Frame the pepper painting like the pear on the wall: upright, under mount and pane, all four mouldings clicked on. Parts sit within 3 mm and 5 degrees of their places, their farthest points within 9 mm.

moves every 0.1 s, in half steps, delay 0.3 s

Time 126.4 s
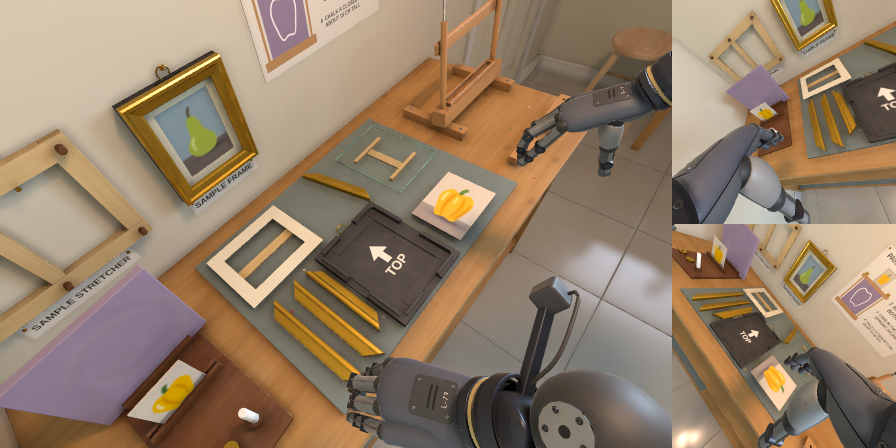C554 R581607352500600500406500535096t515488623i521606624m504606625r487607622l472604602e684564352 L510612268500600500594500465096t515512623i521394624m504394625r487393622l472396602e523585181

hold
R498502499
R493508495500496500500
R487518491501492498500e483518517
R477530487499488497500e470534529
R469540481499486497500e460550538
R464550477496486499500e454564540
R464558476496486500500e453580538
R466560476494486504500e458596531
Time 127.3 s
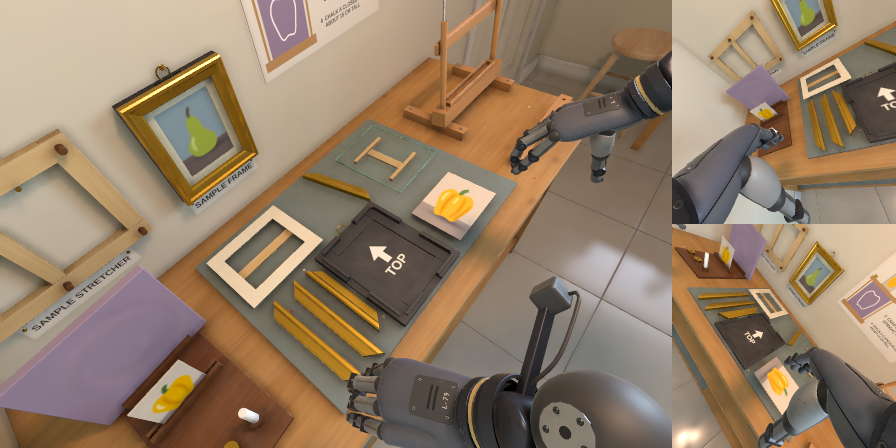C554 R577611350501600500404501529096t515488623i521606624m504606625r487607622l472604602e678571358 L510612268500600500594500465096t515512623i521394624m504394625r487393622l472396602e523585181

R472564478492490505500e468604522
R480564486490496505500e477610510 Le500500500
R487564491490502505500
R494562498490506505500e498604489
R502556501490508505500e503596480
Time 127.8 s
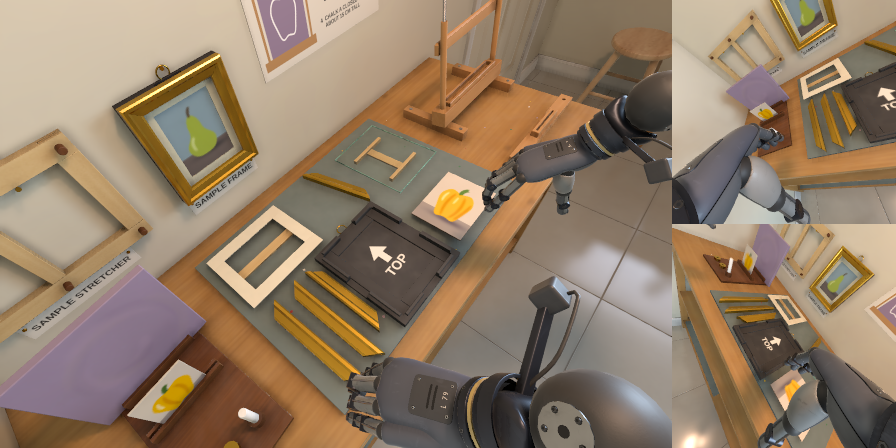C554 R569628344500600494402501518096t515488623i521606624m504606625r487607622l472604602e668597365 L510612268500600500594500465096t515512623i521394624m504394625r487393622l472396602e523585181

R509548505493510502500e509578478
R510540508496510500500e510560478
R509528505496508500500
R506516502
hold
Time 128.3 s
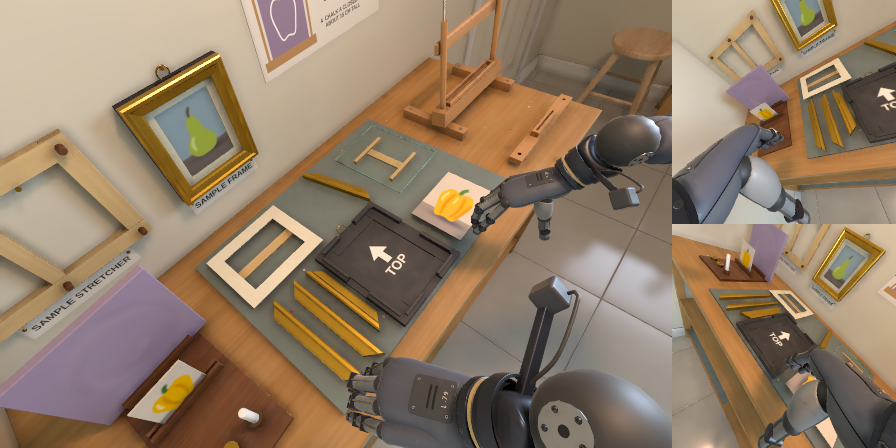C554 R568643344496599485403500524096t515488623i521606624m504606625r487607622l472604602e670620361 L510612268500600500594500465096t515512623i521394624m504394625r487393622l472396602e523585181

hold
hold
R500494500 L500494500
R500482500e498484499 L500482500e500482500
R500466500e500466500 L500464500e500464500
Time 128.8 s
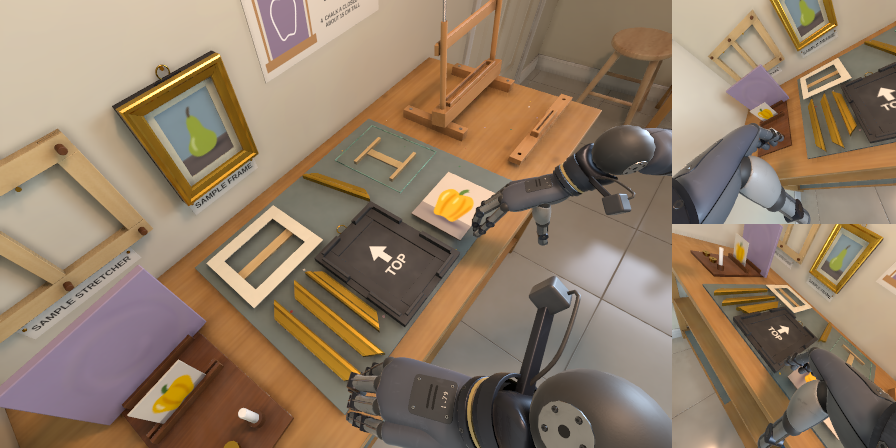C554 R569646344496599484404500527096t515488623i521606624m504606625r487607622l472604602e670623359 L510612268500600500594500465096t515512623i521394624m504394625r487393622l472396602e523585181

R500452500e499456502 L501452498e500456500
R501450498e497456501 L501452498e500458500
R500452500e499456502 L500454500e500456500
R500460500e500458500 L500460500e500458500
R500460500e500460500 L500460500e500460500
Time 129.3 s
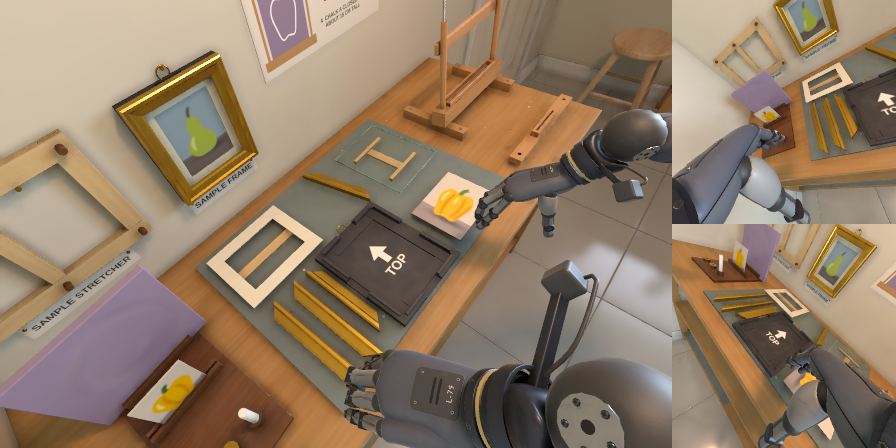C554 R569636344495599484404500527096t515488623i521606624m504606625r487607622l472604602e670614360 L510603268500600500594500465096t515512623i521394624m504394625r487393622l472396602e523576181

R500466500e501464498 L500464500e500462500
R500478500e503472497 L500478500e499472497
hold
L500500500
hold
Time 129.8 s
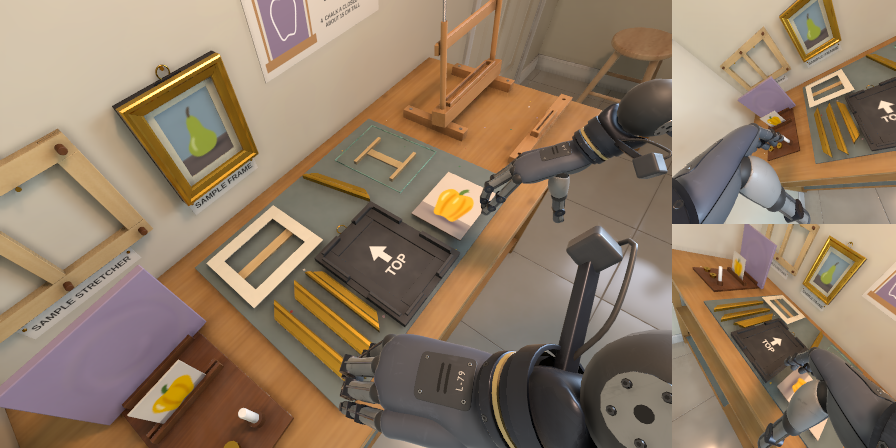C554 R569626344496599484404500527096t515488623i521606624m504606625r487607622l472604602e670604359 L510593268500600500594500465096t515512623i521394624m504394625r487393622l472396602e523566181

hold
hold
B500500495
B500500483
B500500469
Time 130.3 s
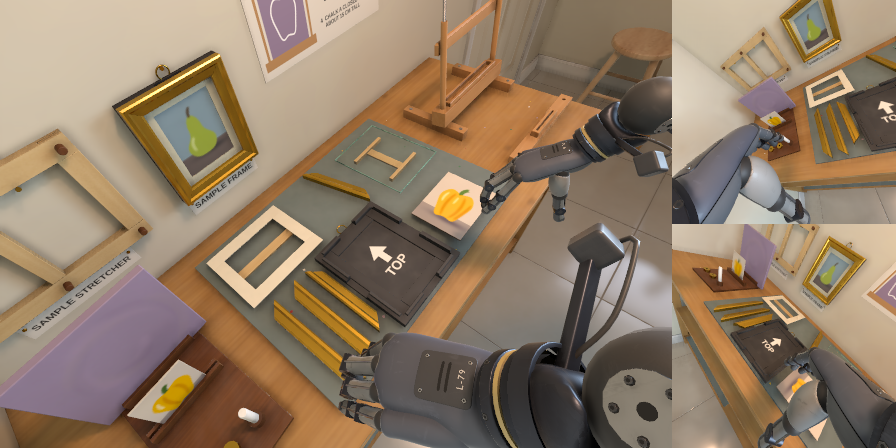C554 R569627344496599484404500527096t515488623i521606624m504606625r487607622l472604602e670604359 L510593268500600500594500465096t515512623i521394624m504394625r487393622l472396602e523566181

R504500501 B500500467
B500500479
R498500499 B504500491
R495498496 B514500490
B527500479
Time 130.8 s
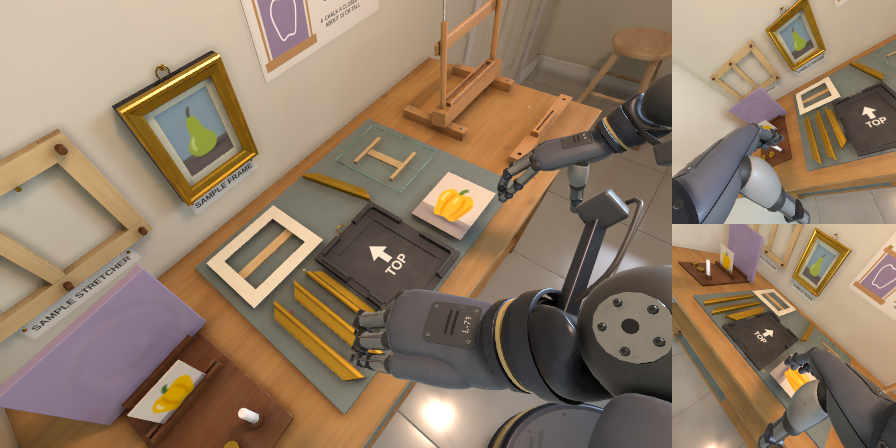C554 R580627350494599484406500535096t515488623i521606624m504606625r487607622l472604602e682604356 L514593279500600500590500457096t515512623i521394624m504394625r487393622l472396602e519566192

R496504505 B540499467
B550498458
L499502508 B557497452
R499500502500502500500 B561497450
B564497449
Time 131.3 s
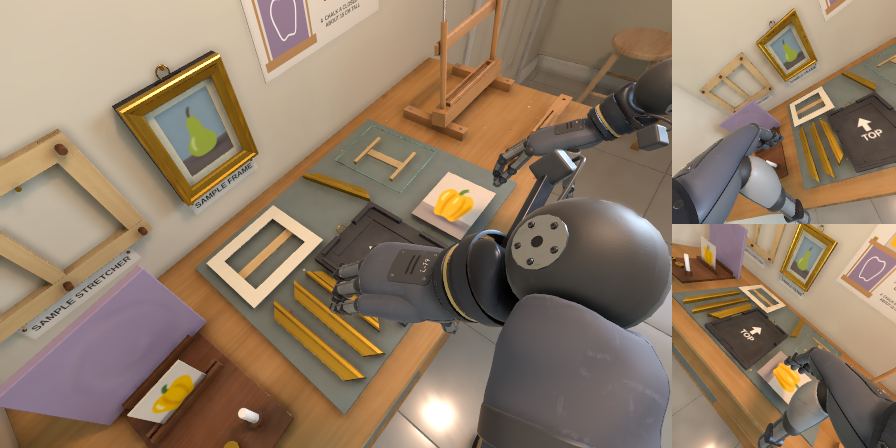C554 R577626363493599485410500543096t515488623i521606624m504606625r487607622l472604602e679604360 L505593298500600500586500449096t515512623i521394624m504394625r487393622l472396602e502566210

L500500500 B563497449
B559497451
B553498457
B545498464
B534499472
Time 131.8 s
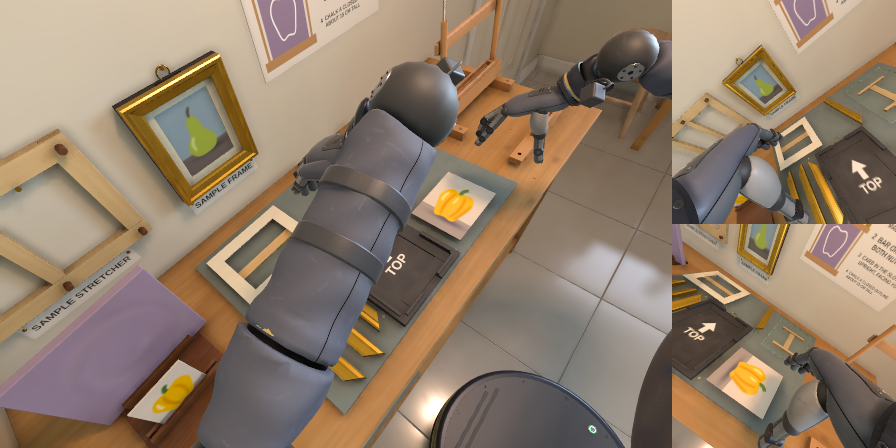C554 R575627390490599487421500561096t515488623i521606624m504606625r487607622l472604602e675604367 L492594340500600500575500434096t515512623i521394624m504394625r487393622l472396602e473566255

B521499483
R500498494 L501496492 B509500494
hold
R502496494
hold
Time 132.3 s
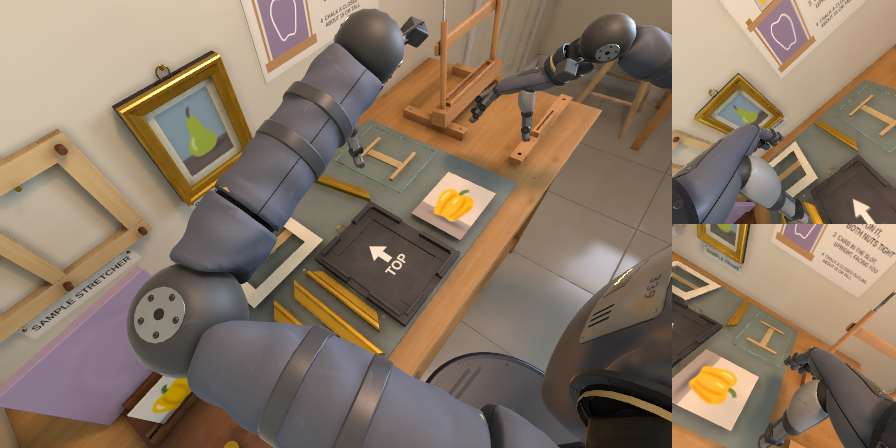C554 R575627403489599487426500567096t515488623i521606624m504606625r487607622l472604602e673604371 L488594361500600499569499427096t515512623i521394624m504394625r487393622l472396602e462566277

hold
L499502504
hold
R501498498500498500500
hold
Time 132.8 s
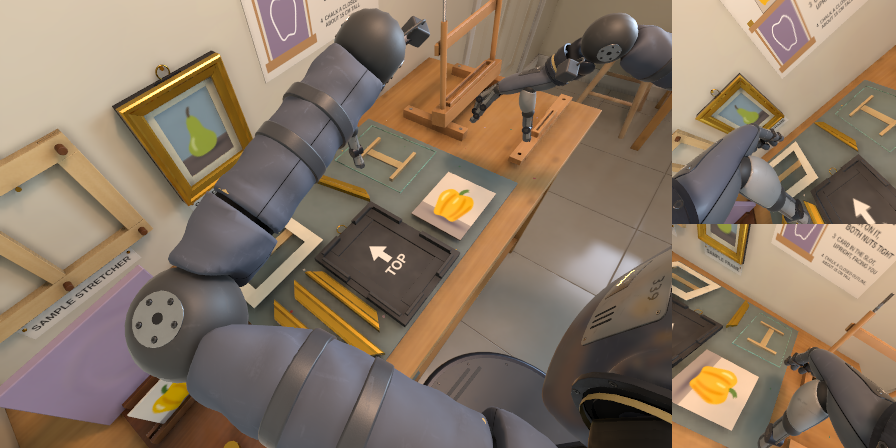C554 R576627402489599488426500567096t515488623i521606624m504606625r487607622l472604602e673604371 L489593360500600500569500427096t515512623i521394624m504394625r487393622l472396602e462566276

hold
hold
Lt517491502i501493497m500497500
Lt548461497i502480490m500484497r499492498l499498499
Lt559431479i504471482m500471491r498479491l496494496
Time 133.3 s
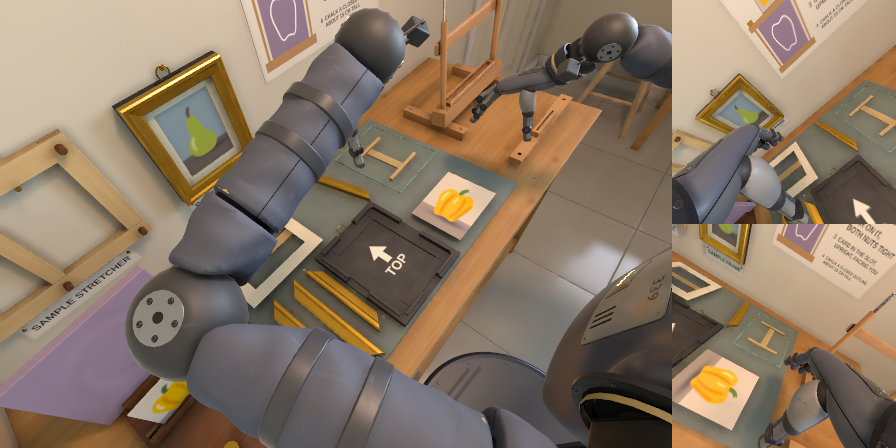C554 R576627402489599488426500567096t515488623i521606624m504606625r487607622l472604602e673604371 L489593360500600500569500427096t515512623i521394624m504394625r487393622l472396602e462566277

Lt538412459i505469476m500462482r496474486l492488490
Lt499420455m500470481r496473481l491486488
Lt482449469r497483486l492487486
Lt484477485i501497496m501495495r499494495l496494493
Lt491495499i501500500m500506505r500502502l498498497
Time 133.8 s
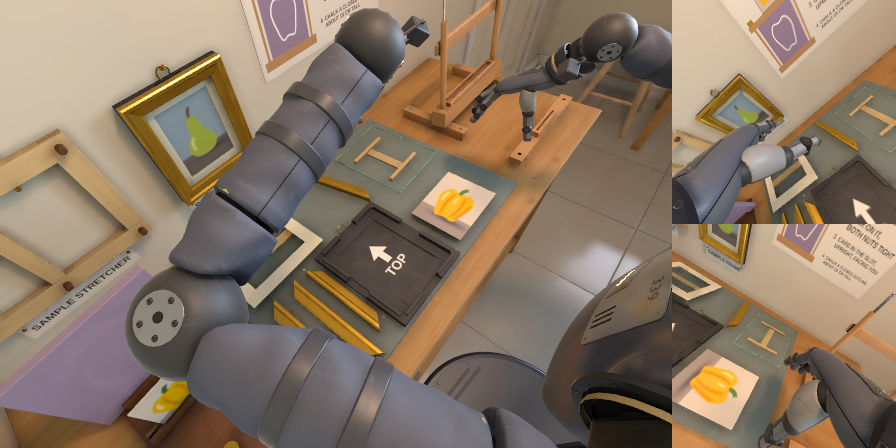C554 R576626402489599488426500567096t515488623i521606624m504606625r487607622l472604602e673604371 L489593360500600500569500427049t577421589i526361603m504353609r484366608l465386595e462566277

Lt494506509i502509508m500549523r501523515l500506505
Lt488514516i502517514m501597504r504576514l505542515
Lt480519516i502520514m501600457r507599475l514575494
Lt478516510i501516509m501560439r506575442l516572460
Lt485509504i501509504r503529444l519535452
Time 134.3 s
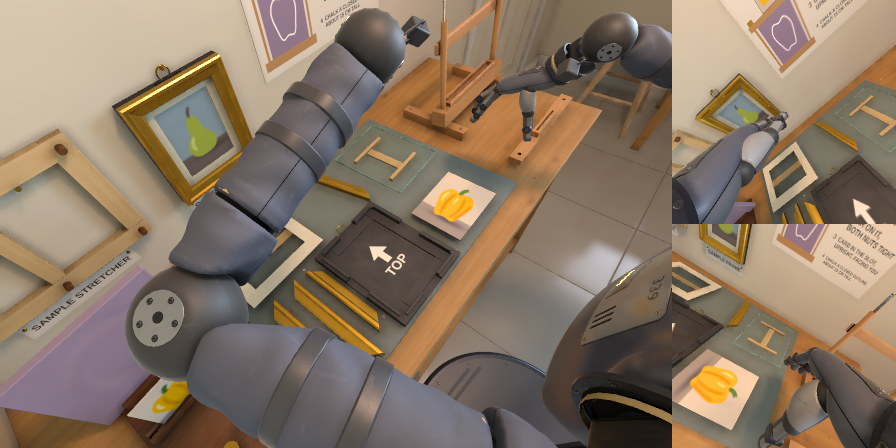C554 R576626402489599488426500567096t515488623i521606624m504606625r487607622l472604602e673604371 L489593360500600500569500427005t555405584i528370611m505400626r484388619l463393600e462566277

Ll507506470
Lt499503501i500500499m500500495l500500490
Lt500502501i500500499r500500498l500500496
Ri499500500m500493500r500499500 Li500500499
Ri497500500m500467494r500480501l501492504 Lt500501500i501497498l500500498
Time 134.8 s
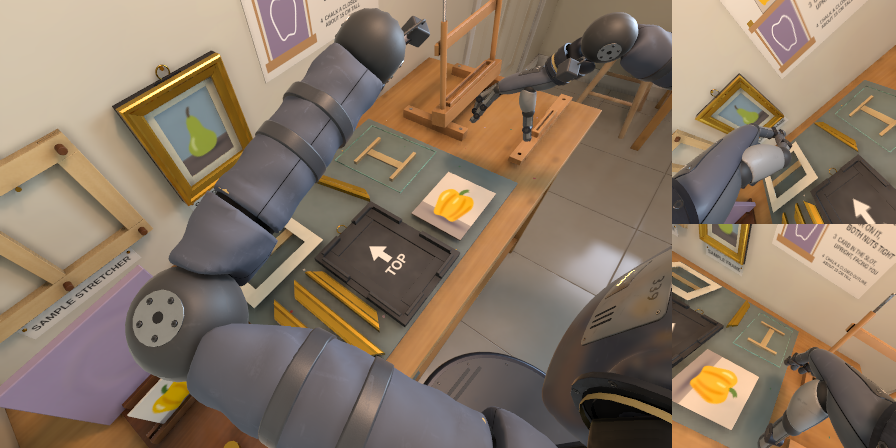C554 R576626402489599488426500567096t515488623i521606624m504606625r487607622l472604602e673604371 L489593360500600500569500427000t534420594i529391623m506460565r490463560l479464558e462566277

Ri495500500m501444473r501448487l503463506 Lt499501500i501496498
Ri495500500m502449457r502437457l507439486 Ll500499499
Rm501472460r502458447l506446460 Lt499500500
Rr502485460l505473455 Ll500499499
Rm501498492r501499487l501496473
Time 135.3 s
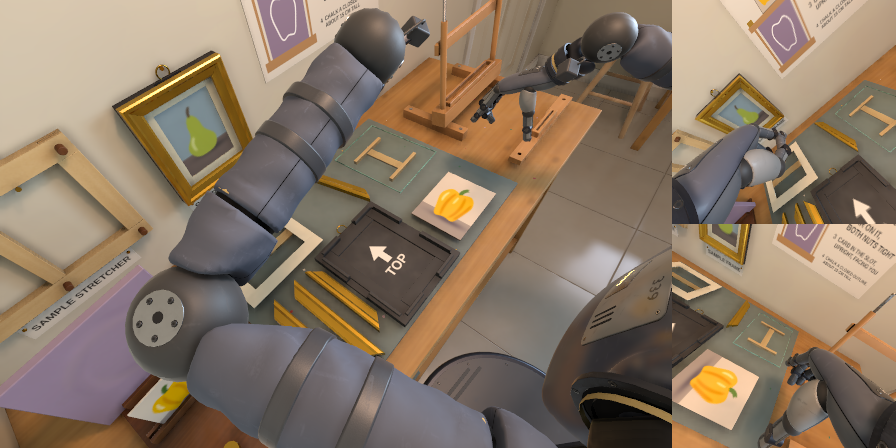C554 R576626402489599488426500567075t515488623i517605624m505552600r488555608l474566608e673604371 L489593360500600500569500427000t533422595i529394624m506460564r490463559l478463555e462566277

Rm501499495r500500498l500500491
Rr500500498
Rt500502501i500494502m500500497r500500496l500500496
R500502500t500511502i500484502 L502502501500504500500
R500504500t500512501i500484501 L506506502498510499500
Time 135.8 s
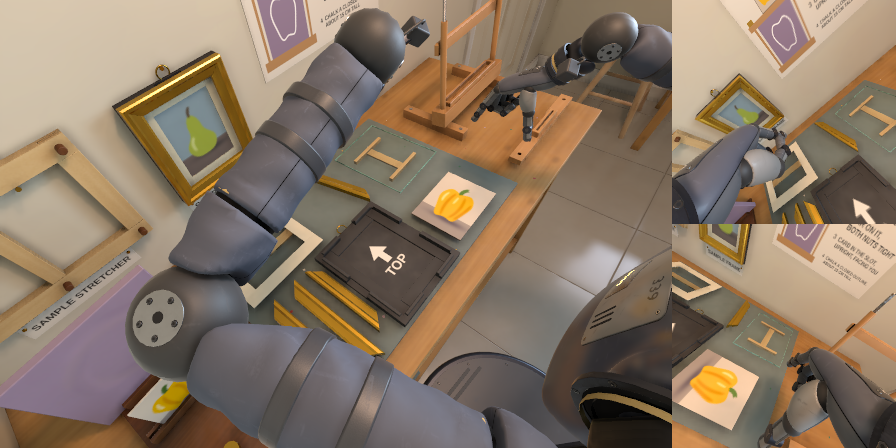C554 R576626402489599488426500567072t515488623i515605624m506543575r490540569l479538563e673604371 L489593360500600500569500427000t533422595i529394624m506460564r490463559l478462555e462566277

R498510499t500513501i500489500 L515518506496526500500
R498516499499500502500i500491499 L525532512495546502500
R498522499497500501500i500488500 L535542516493564502500
R497524501497500501500t500503498i500488500 L540548518493574502500
R496526500t500507499i500488500 L541552520494578504500
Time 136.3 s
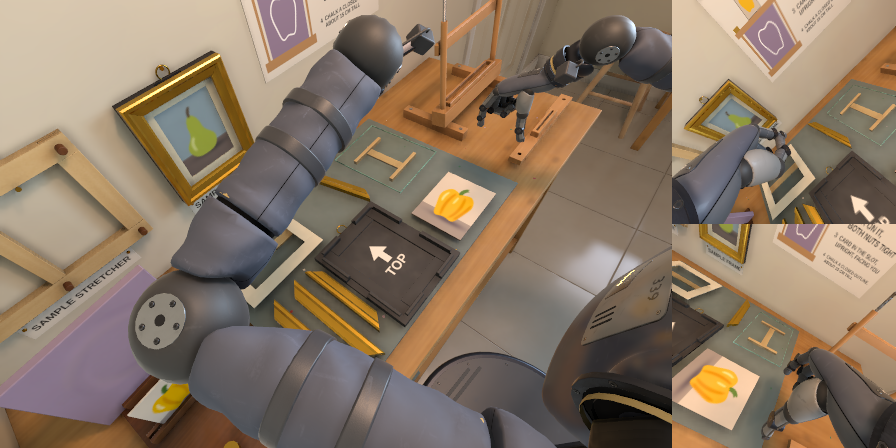C554 R575629402488599487426500567047t515503626i515587625m506544574r490540566l479539560e673605370 L492597361499600497553498415000t533422595i529394624m506460564r490463559l478462555e461569276

R496528500499498502500t500510500i500488500 L541554520493580506500e503530508
R496528500497498503500t500511500i500488500 L542552518493580506500
R494528500t500511500i500495500 L543552517495580507500
R494528500t500510500i500495500 L542554514496580509500
R492526499499498502500t500511500 L540554513498580510500
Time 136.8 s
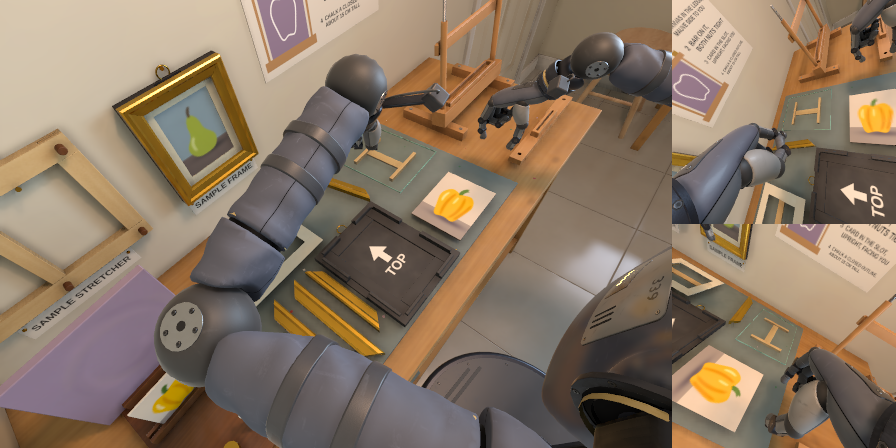C554 R574636402487598485425500566027t515513625i515567626m506543574r490540566l479539560e673609368 L503611366491599493484492402000t533422595i529394624m506460564r490463559l478462555e462578279

R493528497t500511500 L540554513501580509500
R494528498497500501500t500508498i501490497 L540552513501580509500
R494528500497500503500t500502500i500499500 L540552513503580510500
R493526502t500505499i501495499 L540554513503580510500
R492528499499498502500t502519494i503484494m500500497r500501498l500501498 L538554513505580508500e536520540
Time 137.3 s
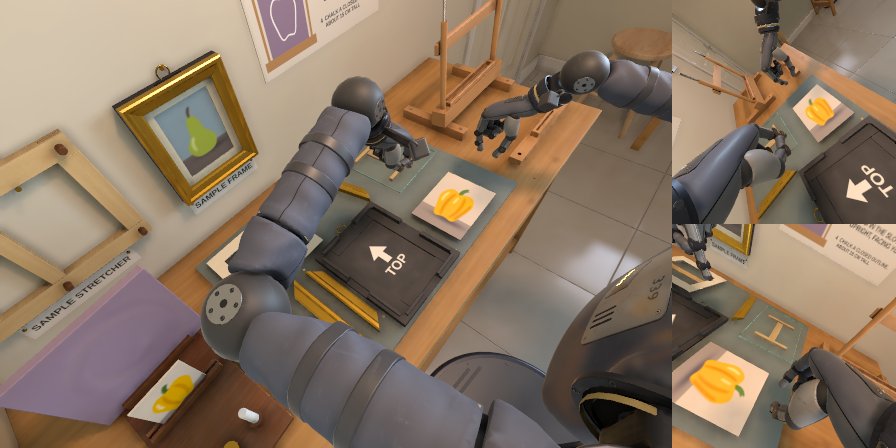C554 R573644402486598483424501565008t515529624i516561625m506543574r490540566l479539560e672612367 L514625371481598502422486438000t533422595i529394624m506460564r490463559l478462555e468587287

R492528499499498502500t500501500i500502500m500500501r500501500l501500500 L538552513505580508500
R494528498497498501500t499497501i498508502m500500501r500500501l500500501 L534552511508580507500
R494526498i498511503 L531554510509580505500
R496526499 L519554505509576505500
R498526499 L510552502509572504500
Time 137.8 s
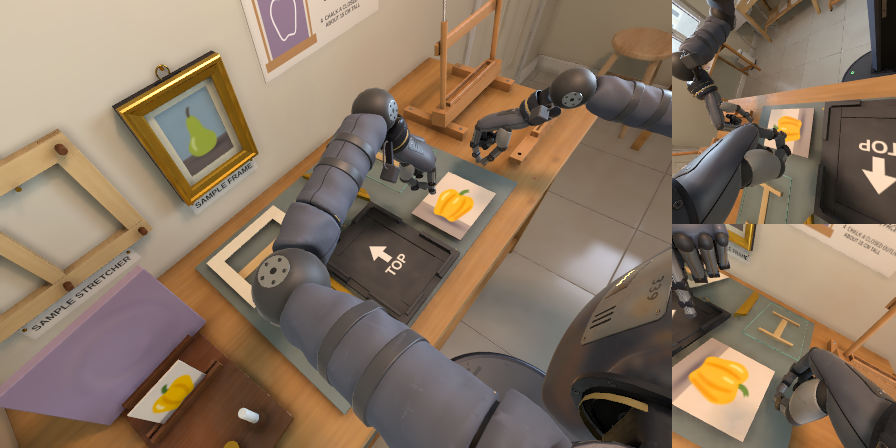C554 R571651402485597481423500564001t516535623i516557624m506543574r490540565l479539559e670616365 L524640375482596522402480506000t533422595i529394624m506460564r490463559l478462555e479593298

R498526499499500502500 L502548501507556503500
R498522499 L500544500504538501500e517504511
R500516500 L498530499502520501500e506492507
R500508500 L498514499e499488504
L500506500
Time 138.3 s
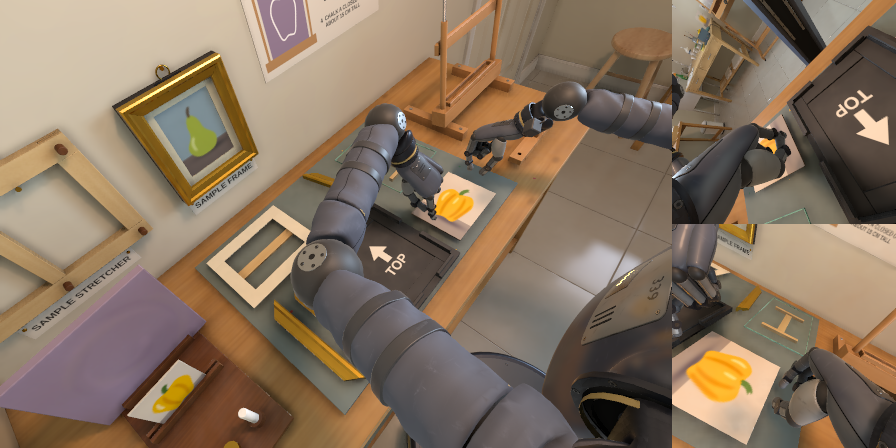C554 R570658402484597481423500564006t515532624i516562625m506544575r490540566l478539560e670619363 L527653376496594534421476556000t533422595i529394624m506460564r490463559l478462555e487598303

R501500498
hold
R500500500
hold
R500504500 L498504499
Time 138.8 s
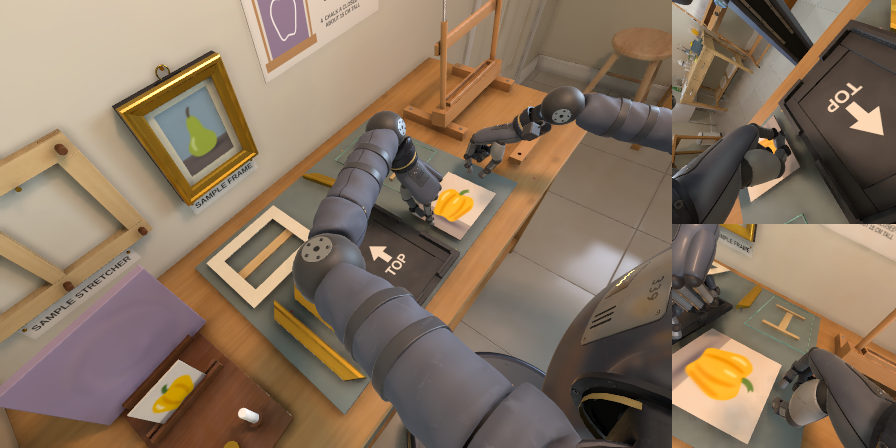C554 R570659402484597481423500564006t515532624i516562625m506544575r490540566l478539560e670620363 L527655376497594535423475559000t533422595i529394624m506460564r490463559l478462555e487597304

R500510500 L498510499
R500522500 L501522498
R500530500 L501532498
R499528497 L502528501
R497518497 L503518503
R495510492 L506508507
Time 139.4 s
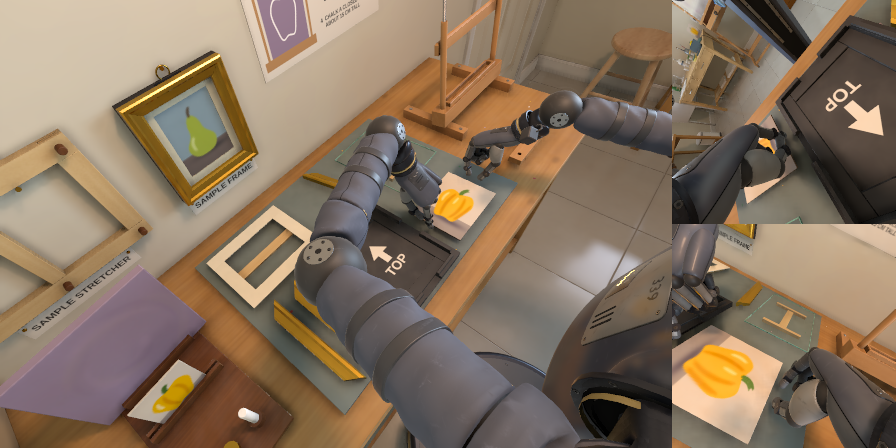C554 R570664402484597481423500564006t515532624i516562625m506544575r490540566l478539560e669622362 L527660376496594535423475559000t533422595i529394624m506460564r490463559l478462555e488599303

R490502488 L511502511
R489500489 L511498511
R492498493 L505498508i499496498
Rt501499501 L504496506i498496498
R497494492t502499501 L505492504i497496497
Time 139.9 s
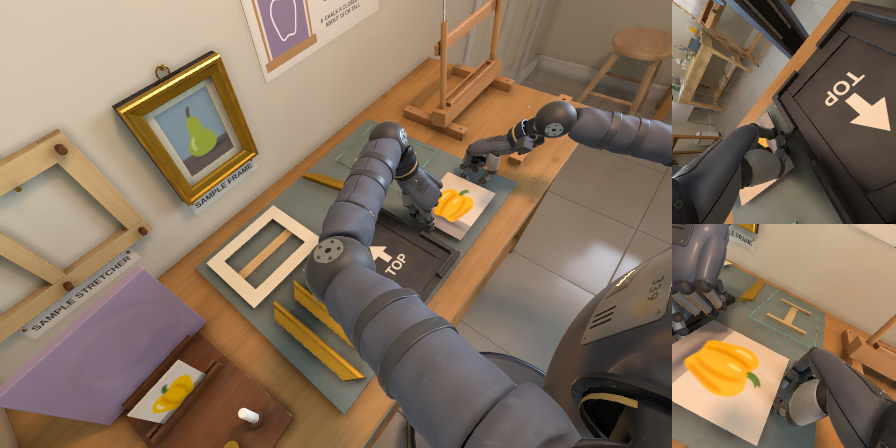C554 R568666400484597481423500564006t514532624i515562625m506544575r490540566l478539560e668624361 L529663378496594535423475559000t533422595i531394624m506460564r490463559l478462555e491600305

R498480495 L505480504i497496497
R498464495 L504464501i496496496
R494462493500496500500t503499500 L501462498503496499500i496496496
R488470493500492500500 L498468493503492499500i495496496
R469480490500482504500 L490478475501480498500i495497496e461492474
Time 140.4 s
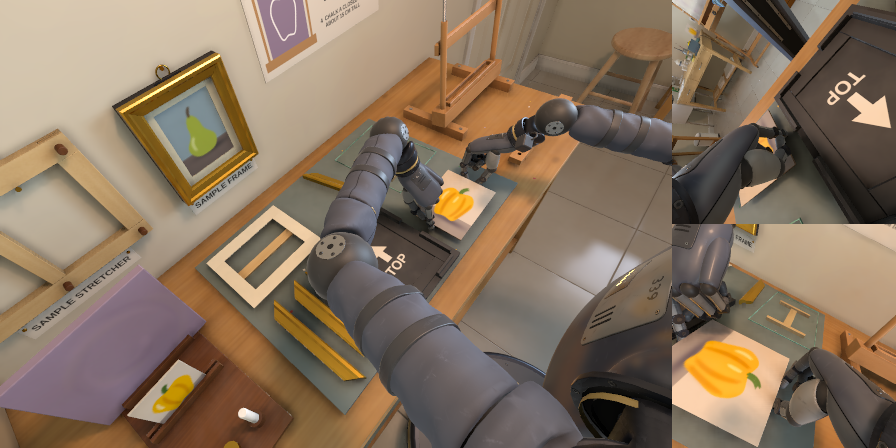C554 R568662400484597481424500564006t514532625i515562625m506544575r490540566l478539560e668622362 L529659378496594535423475559000t533422595i533390622m506460564r490463559l478462555e491599305

R449490487503470508500 L482488457501468498500i494502499e441494454
R431496480505460508500t504500500 L475496441501458498500i493501500e431504435
R419498475505452510500 L472498429500450500500i493501501e429504423
R415496471502448511500t505500500 L475496426500446500500i492501502
R412496468502448511500 L478496429501446498500i492502502
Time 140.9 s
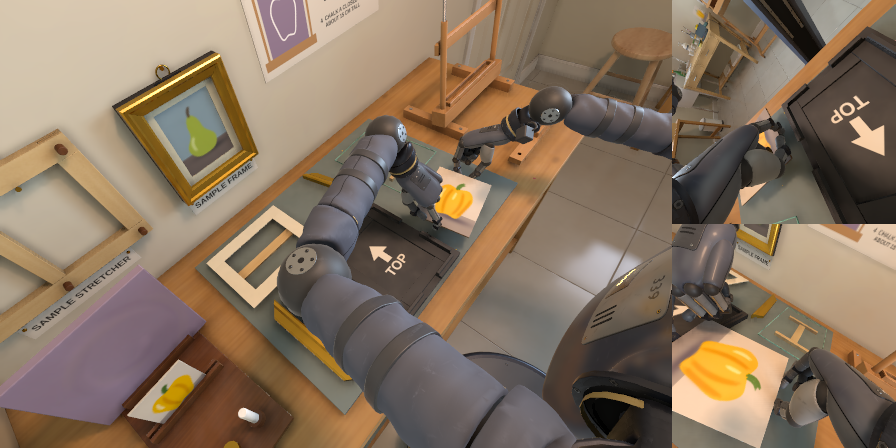C554 R559658398484597481412495547007t513531624i515562625m506544575r490540566l478539560e662623368 L525654369489594534413475543000t533422595i532387617m506460564r490463559l478462555e479597296

R411496464501448513500 L483496433501446498500i492503502
R411498459501448513500 L484496436503444499500i492503502
R410498455499448513500t506500501i500501501 L485496439503444499500i493503502
R409498452498448512500 L486496443501444498500i493503503
R411498448497448514500 L488494448501444498500i493503502
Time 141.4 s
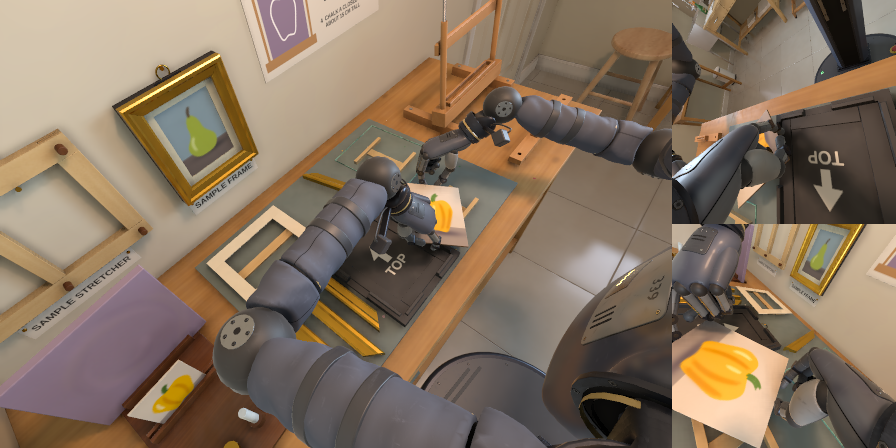C554 R536657391485596476401485502007t514531624i515562625m506544575r490540566l478539560e639630375 L519654349475594525403474500000t533422595i530387619m506460564r490463559l478462555e464597275

R412498445495448513500t506500500i500501500 L489496451502444501500i493504502
R415498442496448511500t506500500 L489496455502444501500
R416496440494448510500t507500500i500501499 L490496460502444501500
R419498439492448510500 L488496463502444501500e494502470
R423500438492450510500 L488496470500446500500i494502501e495504474
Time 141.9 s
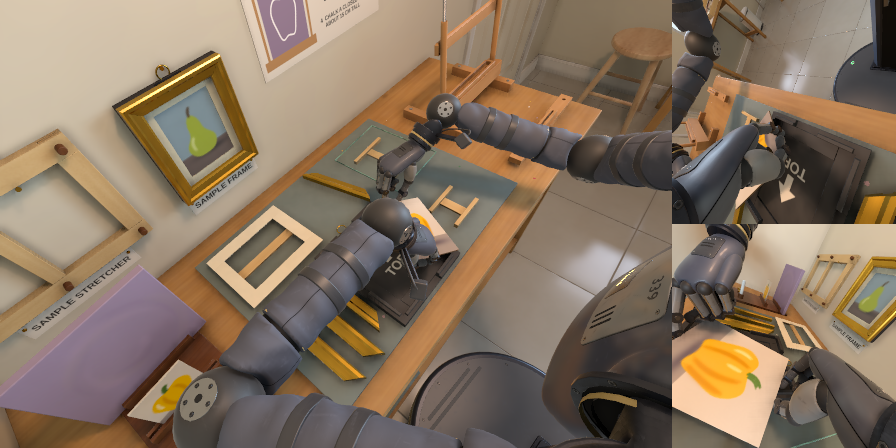C554 R512657378488594467413474458007t514531625i515562626m506544575r490540566l478539560e609631377 L516653334467594511414475456000t533422595i528390621m506460564r490463559l478462555e459598260

R438502448495460509500i500501500 L490500477500456500500i494502501
R455506461496472505500 L493504484501466503500
R476508478497482503500 L497506490501478503500
R491506490 L499506497
Li496500500
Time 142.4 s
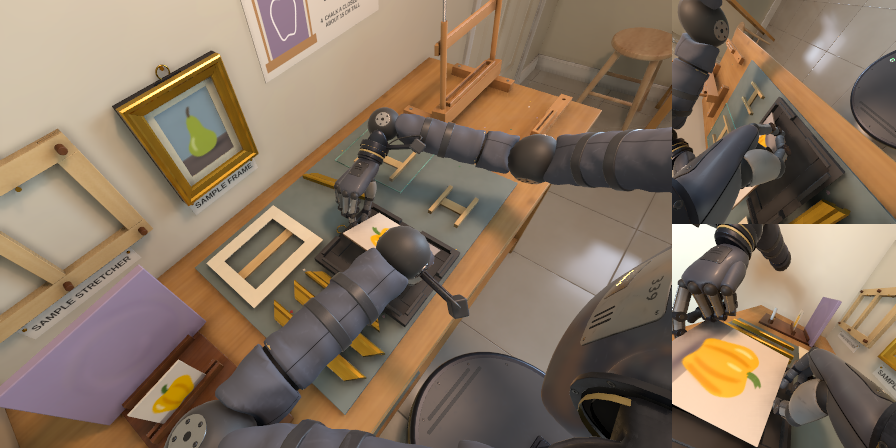C554 R494657365495591459437465430007t515531625i515562625m506544575r490540566l478539560e580623372 L515653325465594498437475426000t533422595i527391622m506460564r490463559l478462555e458600254

Rt505501500i500500501 Li497500500
Li498500500
Li498499500
Rt504501499 Li499499500
R503502499
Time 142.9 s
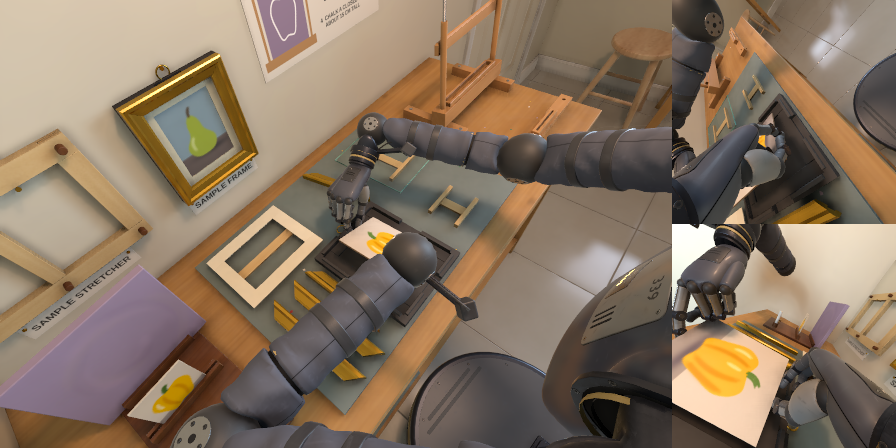C554 R493658364496591458440464428007t516531625i515562626m506544575r490540566l478539560e577622372 L515654324465594497440475424000t533422595i526391622m506460564r490463559l478462555e458601254

R503504499498502499500 L493502502i499500500
R503508499498504499500t503501500 L491506501500500500500
R503514499 L494512500
R503518499 L496516500502500501500i498500500
R501516498i500500499 L497514503
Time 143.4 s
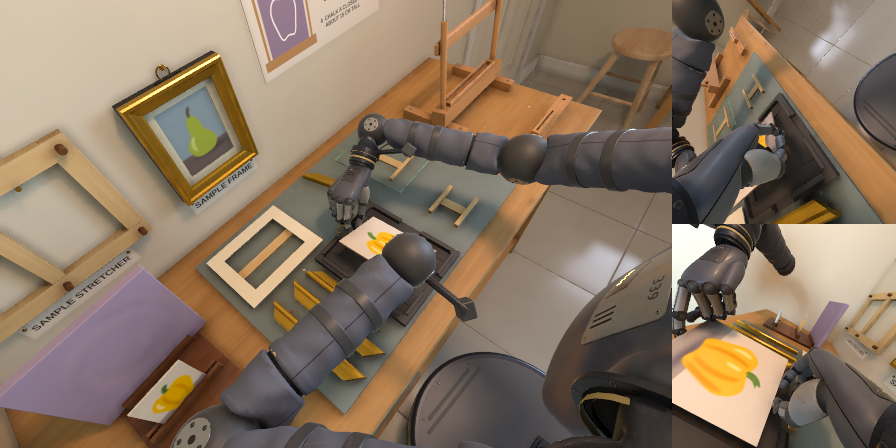C554 R493659364496591458439464429007t516531624i515562626m506544575r490540566l478539560e577623371 L514655324465594497440475424000t533422595i529390622m506460564r490463559l478462555e458601253

R500508500t503501500 L497508503
R500504504t502501500 L495502507
R500500506 L495502509
R499498504t500501500m500500499r500500499l501500499 L495504507
R499500502t500501500 L497506501
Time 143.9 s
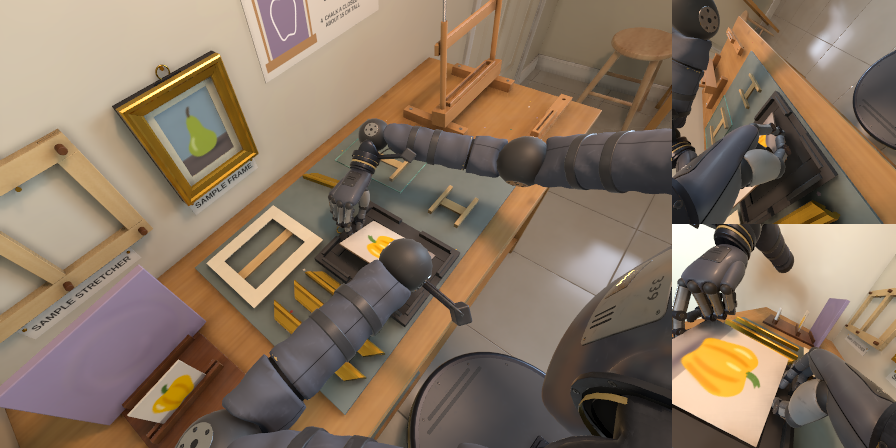C554 R493662365496591458439464429007t516531624i516562625m506544575r490540566l478539560e577623371 L514658325465594497439475425000t533422595i529390622m506460564r490463559l478462555e459603253

R500500500503500499500m500500498r500500498l500500498 L498504499
R498500499504500495500t500501500l500500499 L499502497
R498502499508502490500 L501502496
R496504499512502490500 L503502497i499500499
R496502499512500490500i500499500 L505502498
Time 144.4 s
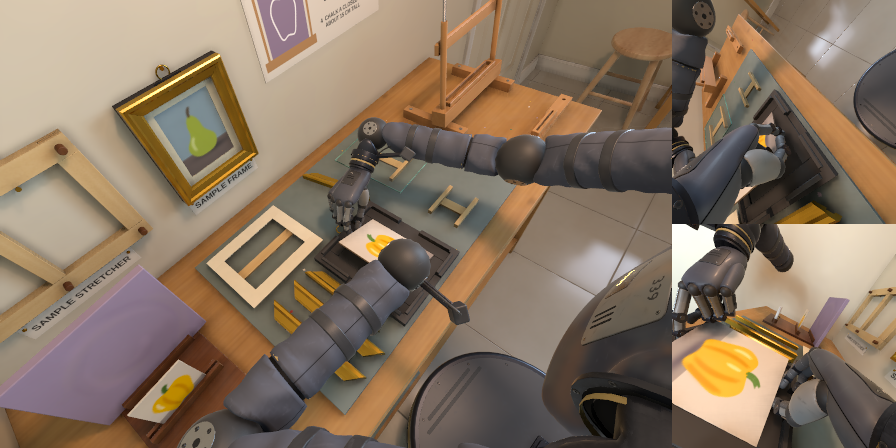C554 R492662366497591459439466429006t515532624i515562625m506544573r490540565l479539558e576622371 L513659325465594497439475425000t533422595i528390622m506460564r490463559l478462555e459603253

R497500501509500493500 L506500496
R497500501506500496500t500499500i500500501 Li500501500
R497502503t500498500i499502500m500500501r500500501l500500501 L503500497i501500501
R497500503m500500502r500500502
R497500503t500498500i500502500 L503500499
